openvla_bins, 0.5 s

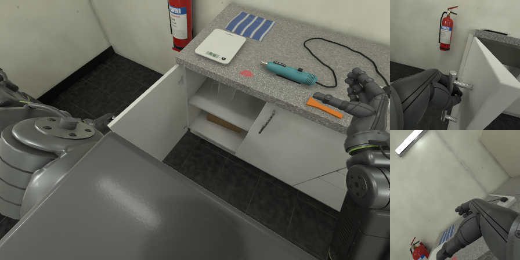R 297 -94 334, -48 -75 46, 86 -50 9, 81, tips 13 -10 103, 18 89 104, 3 90 105, -11 90 102, -24 88 86. L -319 -17 717, 77 38 51, -7 85 -52, 0, tips 12 -36 103, 19 -43 106, 3 -42 105, -11 -53 102, -23 -39 91. Camera 1346, 0 -49 -87

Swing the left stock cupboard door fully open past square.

128 128 128 128 128 128 255 128 128 128 128 128 128 128 128 128 128 128 128 128 128 128 89 90 149 133 124 128 0 128 128 128 128 128 128 128 128 128 128 128 128 128 128 128
